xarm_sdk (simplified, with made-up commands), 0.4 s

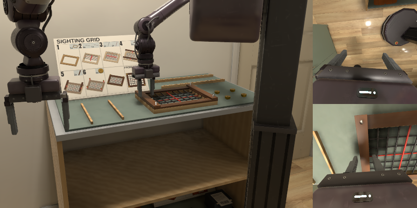R 387 -323 59, 0 0 -100, -78 -62 0, 44. L 450 329 161, 0 0 -100, -88 -47 0, 110. Base. Camera -15 939 463, 26 -91 -32, -96 -27 0
right.set_servo_cartesian([387.1, -323.4, 59.4, 180.0, -0.1, -51.6])
right.set_gripper_position(343)
left.set_servo_cartesian([449.9, 329.0, 161.2, 179.9, 0.1, -62.2])
left.set_gripper_position(850)
base.move(0.0, 0.0, 0.0)

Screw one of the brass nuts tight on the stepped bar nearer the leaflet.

right.set_servo_cartesian([343.7, -344.0, 94.5, 180.0, -0.1, -49.8])
right.set_gripper_position(304)
left.set_servo_cartesian([449.5, 329.0, 161.4, 179.9, 0.1, -62.2])
base.move(0.0, 0.1, 0.0)
